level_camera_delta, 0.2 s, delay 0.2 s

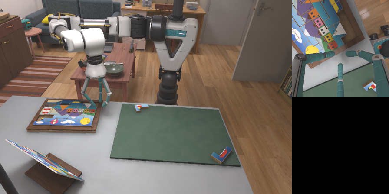R -185 548 718, -1 100 0, 86 1 50, 33, tips 0 -23 200, 20 11 199, -19 11 199. Base. Camera 615, 2 58 82, 100 -4 0

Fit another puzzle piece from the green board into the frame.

R633504529501503499501t500500501i500500500m500500500 B500500500
